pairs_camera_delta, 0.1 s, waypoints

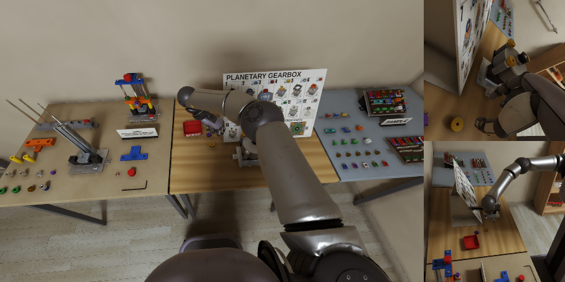R 15 -36 703, 0 55 84, 96 25 -16, 21, tips 12 16 104, 13 62 106, 5 36 62, -8 34 55. Base. Camera 669, 0 -55 -83

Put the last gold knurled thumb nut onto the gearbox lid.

position x=-13 y=+23 z=+35 rotation rx=+0.0 ry=-22.7 rz=-34.3 grip=-1 thumb thumb_x=+0 thumb_y=+0 thumb_z=+0 index index_x=+0 index_y=+0 index_z=+0 middle middle_x=+0 middle_y=+0 middle_z=-1 ring ring_x=+0 ring_y=+0 ring_z=+0 | base forward=+0 left=+0 turn_left=+0.0
